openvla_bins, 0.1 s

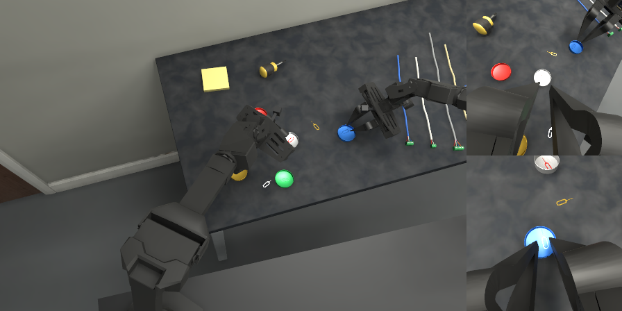R 329 -81 1082, -51 40 76, -41 -89 19, 16. L 114 -57 973, 44 -5 90, 66 70 -29, 14. Camera 1804, -1 -39 -92

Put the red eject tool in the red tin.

138 127 120 128 126 128 61 134 125 136 127 128 129 55
